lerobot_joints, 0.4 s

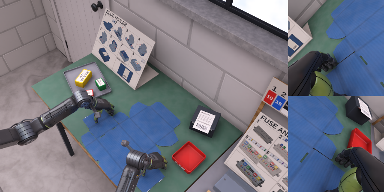R joints 44 15 -29 78 16 -84 26, 611 -177 869, -10 -3 -99, 99 -6 -10, 75, tips 15 3 125, 20 93 125, 4 92 125, -12 91 122, -27 93 108. L joints 45 13 -22 74 18 -83 13, 622 190 869, -11 3 -99, -99 6 11, 73, tips 15 -3 124, 21 -92 125, 4 -91 125, -12 -91 122, -28 -93 108. Torso joints 433. Base. Camera 236 -541 2012, 43 47 -77, 74 -67 0
{"right_j1.pos": 44.5, "right_j2.pos": 14.9, "right_j3.pos": -29.0, "right_j4.pos": 77.8, "right_j5.pos": 16.5, "right_j6.pos": -84.5, "right_j7.pos": 26.2, "right_grip.pos": 78, "right_thumb_x.pos": 15.0, "right_thumb_y.pos": 2.8, "right_thumb_z.pos": 124.6, "right_index_x.pos": 20.3, "right_index_y.pos": 93.2, "right_index_z.pos": 124.8, "right_middle_x.pos": 3.7, "right_middle_y.pos": 92.4, "right_middle_z.pos": 124.9, "right_ring_x.pos": -12.4, "right_ring_y.pos": 91.1, "right_ring_z.pos": 121.6, "right_little_x.pos": -27.2, "right_little_y.pos": 92.6, "right_little_z.pos": 107.8, "left_j1.pos": 44.7, "left_j2.pos": 12.9, "left_j3.pos": -22.1, "left_j4.pos": 73.7, "left_j5.pos": 17.7, "left_j6.pos": -82.5, "left_j7.pos": 13.1, "left_grip.pos": 76, "left_thumb_x.pos": 15.1, "left_thumb_y.pos": -2.9, "left_thumb_z.pos": 124.4, "left_index_x.pos": 20.8, "left_index_y.pos": -91.5, "left_index_z.pos": 125.3, "left_middle_x.pos": 4.1, "left_middle_y.pos": -90.8, "left_middle_z.pos": 125.2, "left_ring_x.pos": -12.4, "left_ring_y.pos": -91.4, "left_ring_z.pos": 121.6, "left_little_x.pos": -27.7, "left_little_y.pos": -92.7, "left_little_z.pos": 108.0, "t1.pos": 433.3, "forward.pos": 0.0, "left.pos": 0.0, "turn_left.pos": 0.0}

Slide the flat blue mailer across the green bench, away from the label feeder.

{"right_j1.pos": 38.2, "right_j2.pos": 17.9, "right_j3.pos": -28.5, "right_j4.pos": 89.1, "right_j5.pos": 17.3, "right_j6.pos": -89.5, "right_j7.pos": 27.7, "right_grip.pos": 64, "right_thumb_x.pos": 15.2, "right_thumb_y.pos": 2.5, "right_thumb_z.pos": 124.6, "right_index_x.pos": 21.5, "right_index_y.pos": 89.5, "right_index_z.pos": 125.8, "right_middle_x.pos": 4.0, "right_middle_y.pos": 90.2, "right_middle_z.pos": 125.3, "right_ring_x.pos": -12.5, "right_ring_y.pos": 91.0, "right_ring_z.pos": 121.6, "right_little_x.pos": -27.2, "right_little_y.pos": 93.4, "right_little_z.pos": 107.7, "left_j1.pos": 37.3, "left_j2.pos": 15.0, "left_j3.pos": -21.8, "left_j4.pos": 87.8, "left_j5.pos": 16.4, "left_j6.pos": -89.3, "left_j7.pos": 17.4, "left_grip.pos": 76, "left_thumb_x.pos": 15.2, "left_thumb_y.pos": -2.6, "left_thumb_z.pos": 124.3, "left_index_x.pos": 20.9, "left_index_y.pos": -90.4, "left_index_z.pos": 125.2, "left_middle_x.pos": 4.1, "left_middle_y.pos": -90.4, "left_middle_z.pos": 125.3, "left_ring_x.pos": -12.5, "left_ring_y.pos": -90.9, "left_ring_z.pos": 121.6, "left_little_x.pos": -27.5, "left_little_y.pos": -93.5, "left_little_z.pos": 107.9, "t1.pos": 433.0, "forward.pos": 0.0, "left.pos": 0.1, "turn_left.pos": 0.0}
